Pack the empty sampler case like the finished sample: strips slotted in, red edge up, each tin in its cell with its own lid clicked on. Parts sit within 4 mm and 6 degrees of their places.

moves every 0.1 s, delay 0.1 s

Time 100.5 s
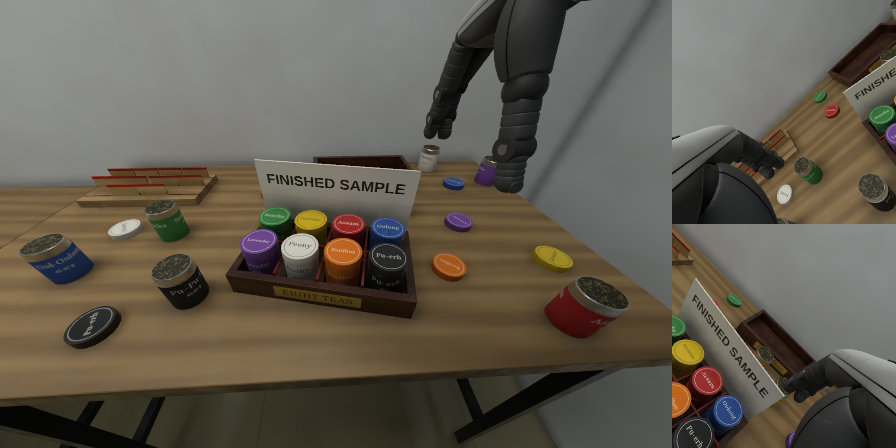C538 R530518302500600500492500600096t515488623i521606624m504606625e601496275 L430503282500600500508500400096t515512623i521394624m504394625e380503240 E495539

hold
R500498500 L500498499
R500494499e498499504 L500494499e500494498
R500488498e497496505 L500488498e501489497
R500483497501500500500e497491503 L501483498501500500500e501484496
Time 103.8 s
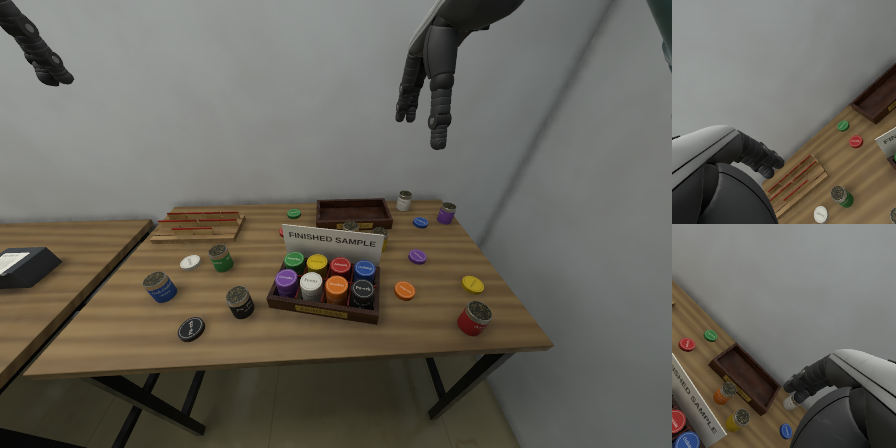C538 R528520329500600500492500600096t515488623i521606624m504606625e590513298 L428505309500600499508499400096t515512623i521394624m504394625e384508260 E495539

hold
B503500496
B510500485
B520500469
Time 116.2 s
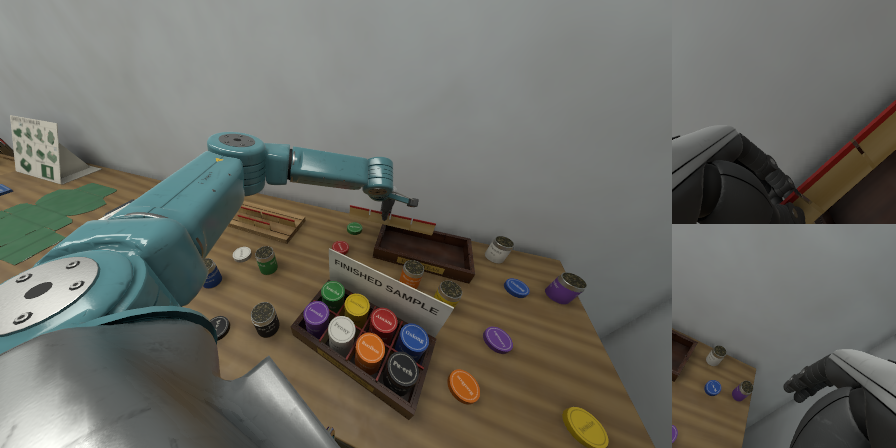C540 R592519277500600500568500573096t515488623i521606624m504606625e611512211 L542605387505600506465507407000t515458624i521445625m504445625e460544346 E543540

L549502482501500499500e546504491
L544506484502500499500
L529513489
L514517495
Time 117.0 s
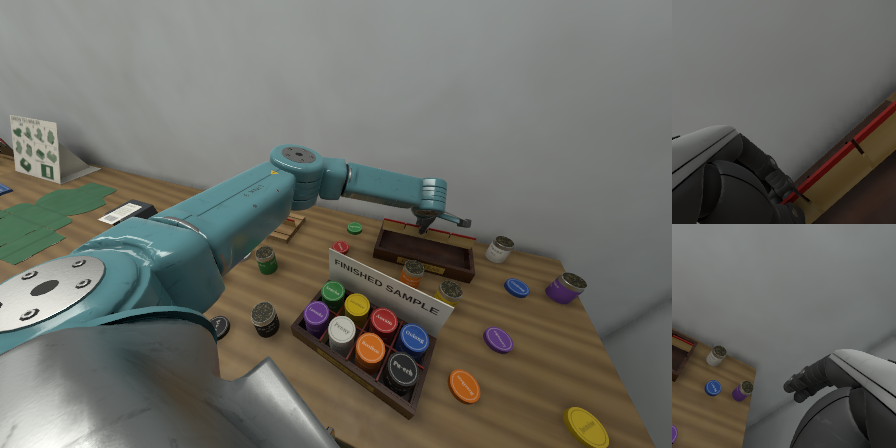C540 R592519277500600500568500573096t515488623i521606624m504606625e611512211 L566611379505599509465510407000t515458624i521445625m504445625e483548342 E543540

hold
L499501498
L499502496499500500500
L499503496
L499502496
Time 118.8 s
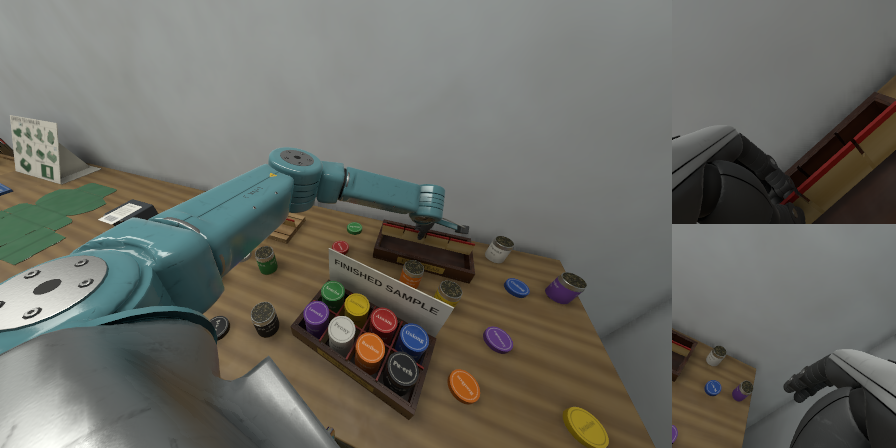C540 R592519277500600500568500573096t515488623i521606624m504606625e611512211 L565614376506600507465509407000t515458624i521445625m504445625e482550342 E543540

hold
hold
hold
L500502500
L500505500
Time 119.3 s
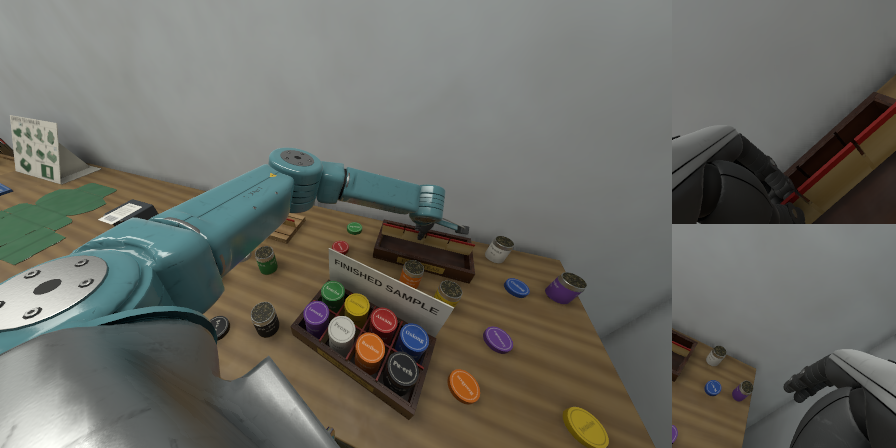C540 R592519277500600500568500573096t515488623i521606624m504606625e611512211 L565614376506600507465509407000t515458624i520445625m504445625e482550342 E543540

L500506500
L499506500
hold
L499502501
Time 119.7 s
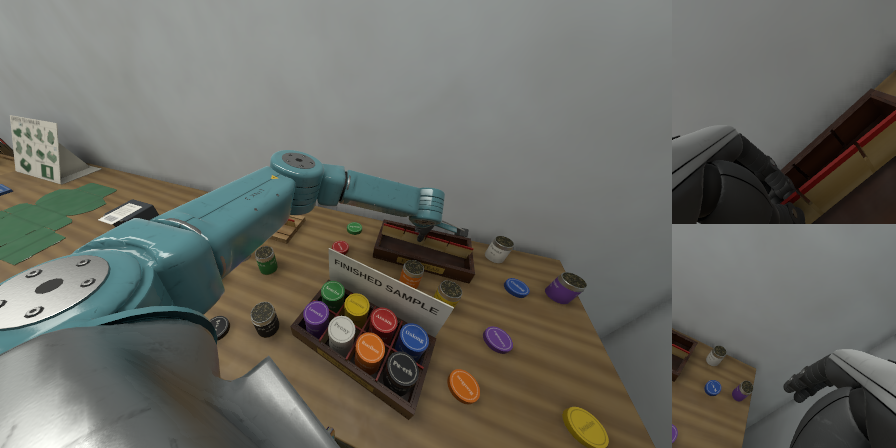C540 R592519277500600500568500573096t515488623i521606624m504606625e611512211 L565616376506600507465509407000t515458624i520445625m504445625e483551341 E543540

hold
hold
hold
L499498500
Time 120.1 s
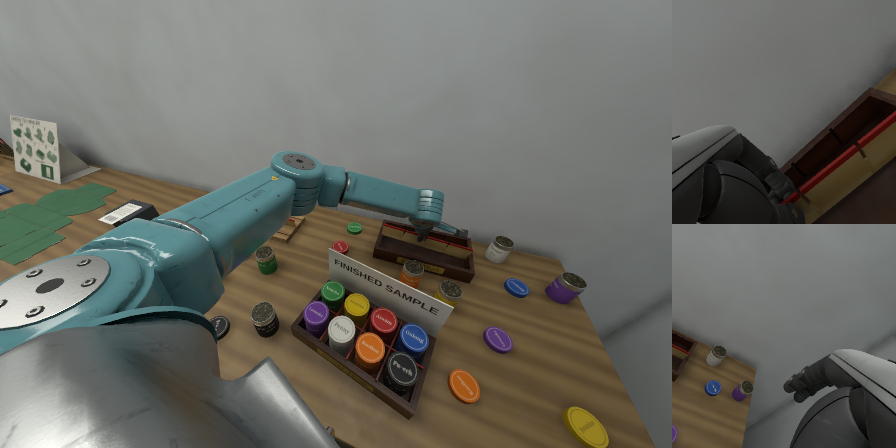C540 R592519277500600500568500573096t515488623i521606624m504606625e611512211 L565616376506600507464509407000t515458624i520445625m504445625e483551341 E543540

L499495500
L499493501
L500494501
L500496500
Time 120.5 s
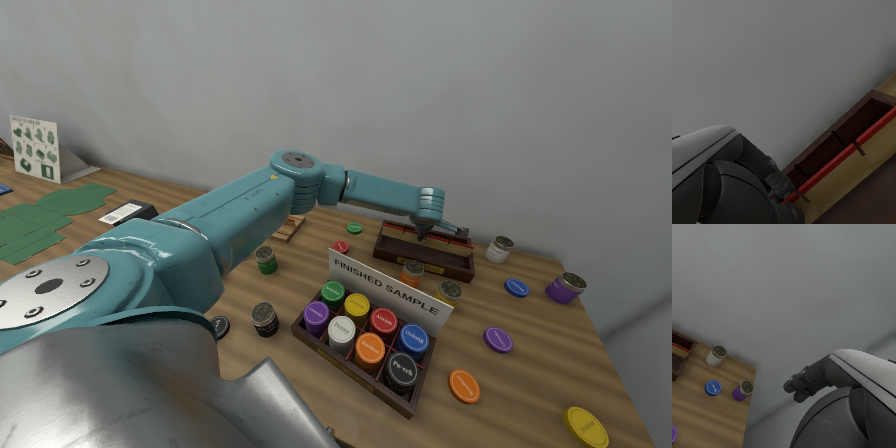C540 R592519277500600500568500573096t515488623i521606624m504606625e611512211 L565615376506600507465509407000t515458624i520445625m504445625e482550342 E543540

hold
hold
hold
L500502500
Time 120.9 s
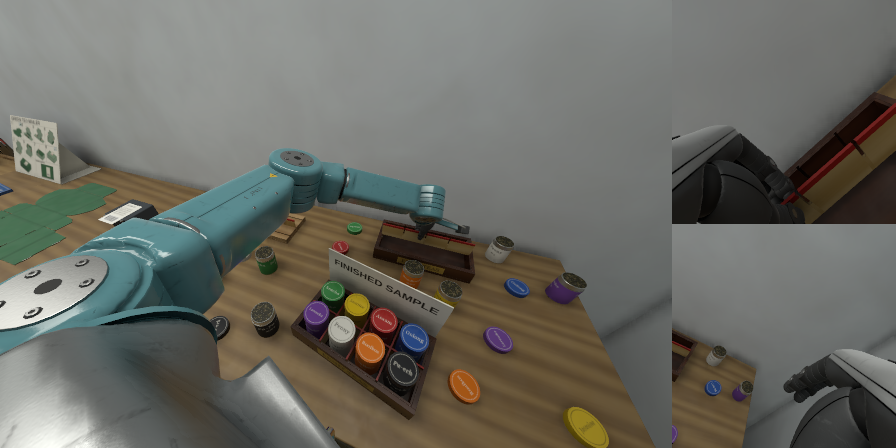C540 R592519277500600500568500573096t515488623i521606624m504606625e611512211 L565614376506600507465509407000t514458624i520445625m504445625e482550342 E543540

L500505500
L500507500
L500506500
Li500509496m500503500
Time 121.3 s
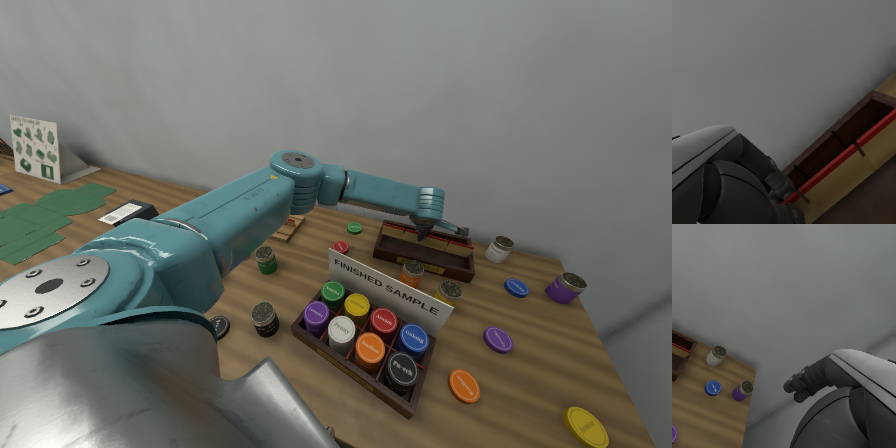C540 R592519277500600500568500573096t515488623i521606624m504606625e611512211 L565615376506600507465509407000t514458624i520445625m504445625e482551342 E543540

L499502501
hold
L500500500
Le500496500
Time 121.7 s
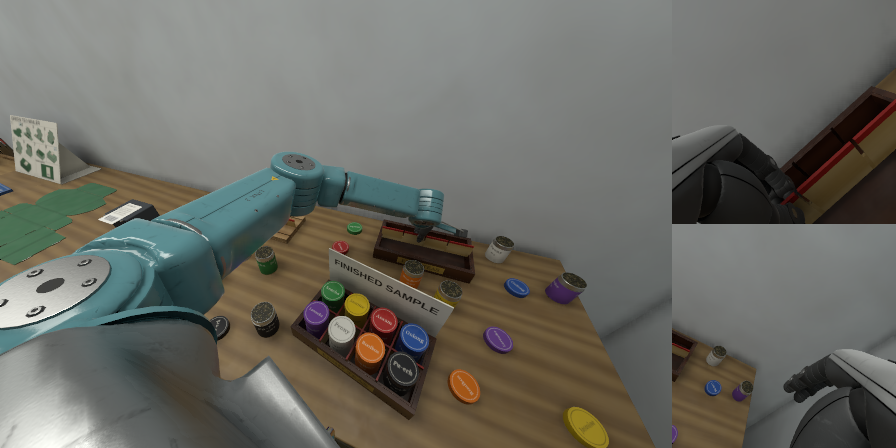C540 R592519277500600500568500573096t515488623i521606624m504606625e611512211 L565617376505600507465509407000t514459624i521446625m504445626e483551341 E543540

hold
hold
Lm501504498
L500499500
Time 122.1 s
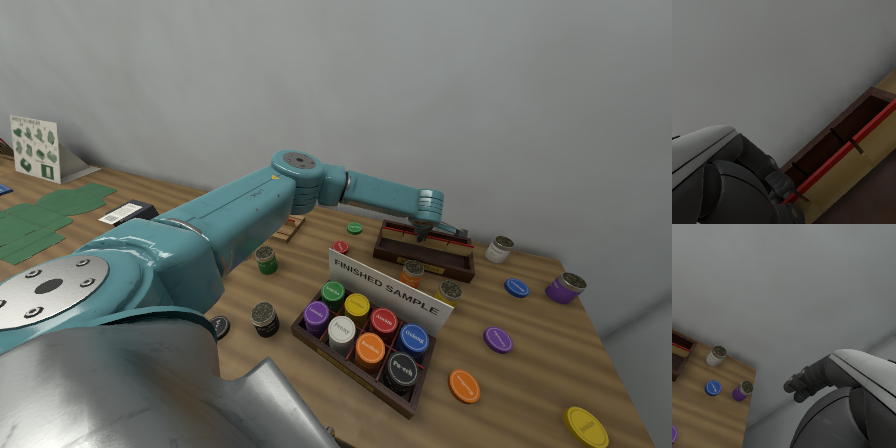C540 R592519277500600500568500573096t515488623i521606624m504606625e611512211 L565617376506600507465509407000t514459624i521446625m504445626e483551341 E543540

L500496500
L500494500
L500494500
L500496500
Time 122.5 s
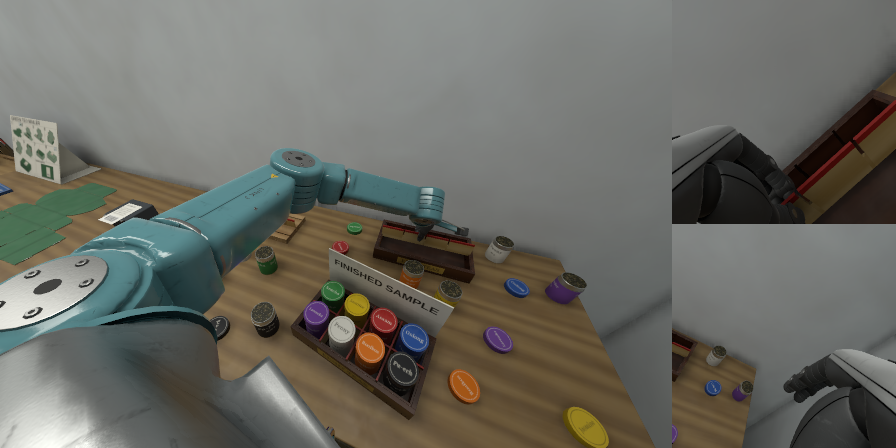C540 R592519277500600500568500573096t515488623i521606624m504606625e611512211 L565615376506600507465509407000t514459624i521446625m505445625e483550342 E543540

hold
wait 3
L500500500500500501500
L500502500
L500504500
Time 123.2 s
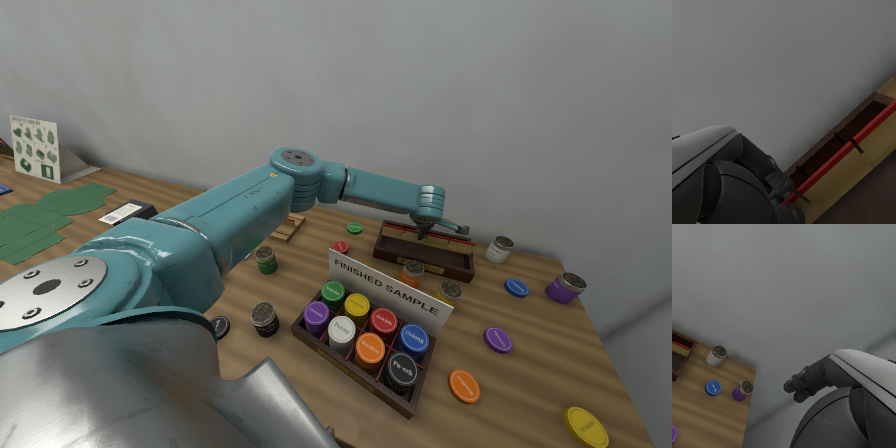C540 R592519277500600500568500573096t515488623i521606624m504606625e611512211 L565614376505600507465509407000t515459624i521446625m505445625e483549342 E543540

L500506500
L500506500
L500504500t502488496
hold
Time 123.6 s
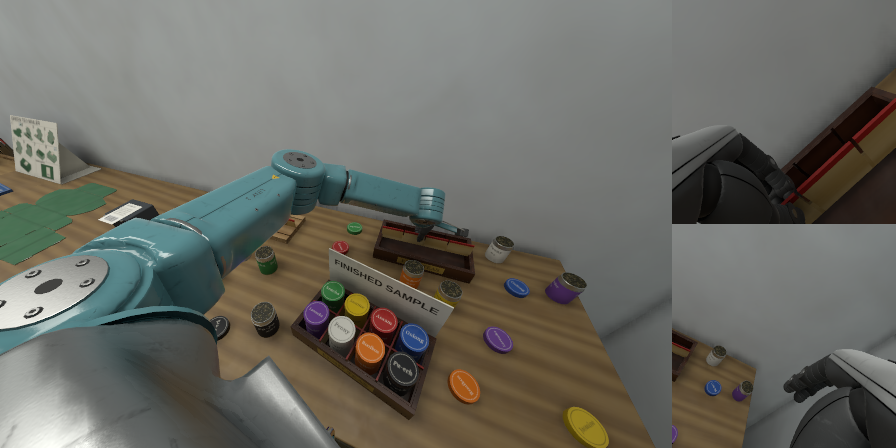C540 R592519277500600500568500573096t515488623i521606624m504606625e611512211 L565617376505600507465508407000t515459624i521446625m505445625e483551341 E543540

hold
L500500500501500501500
hold
L500502500500500501500
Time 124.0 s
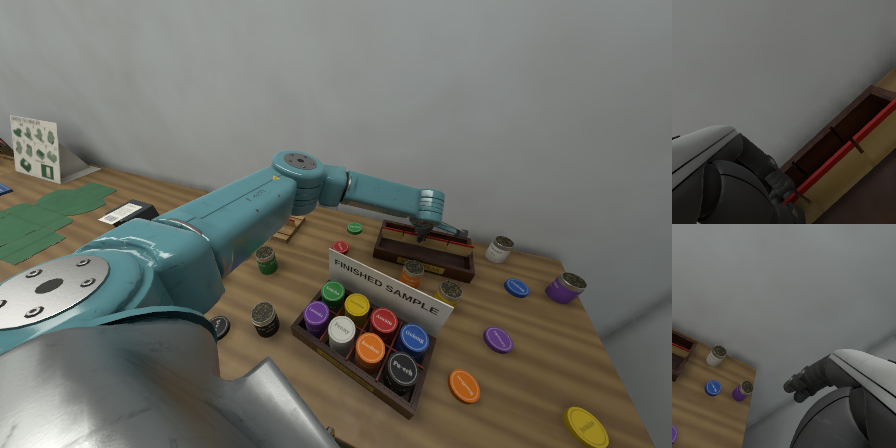C540 R592519277500600500568500573096t515488623i521606624m504606625e611512211 L565617376504600508465509407000t515459625i521446625m505445625e484551341 E543540

L500504500
L500505499
L500505500
hold
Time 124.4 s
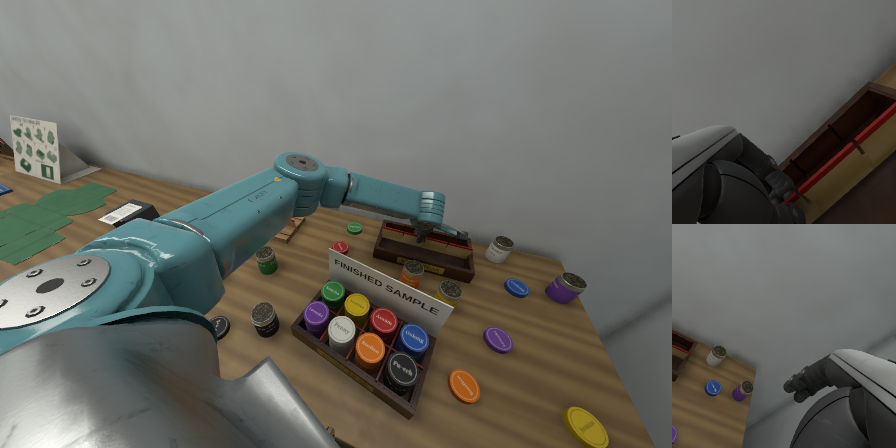C540 R592519277500600500568500573096t515488623i521606624m504606625e611512211 L565618376503600508465508407000t515459625i521446625m505445625e484551341 E543540

hold
L500500500
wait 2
L500502500
L500505500t501491497i500506498
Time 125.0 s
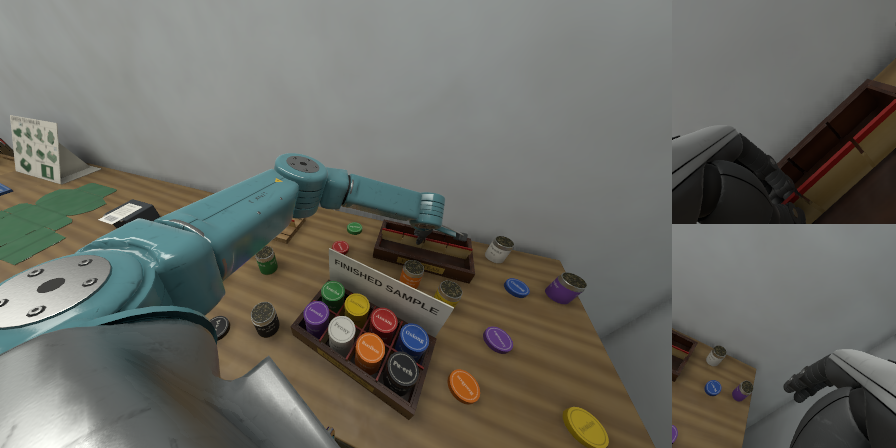C540 R592519277500600500568500573096t515488623i521606624m504606625e611512211 L565619376503600508465508407000t515459625i521446625m505445625e484552341 E543540

L500506500t500497499i500502499m500501499
L500505500t500501500i500499500m500499500
Lt500501500i500499500m500499500
Lt500502500i500498500m500498500
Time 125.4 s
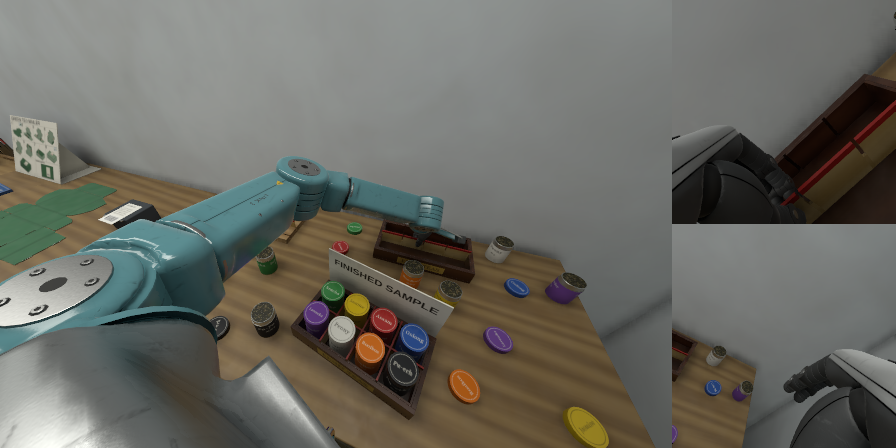C540 R592519277500600500568500573096t515488623i521606624m504606625e611512211 L565621376503600508465508407001t515460625i521444625m505444626e485553340 E543540

Lt500502500i500498500m500497500
Lt500507500i500495500m500494500
Lt500508500i500494500m500494500
Li500496500m500496500
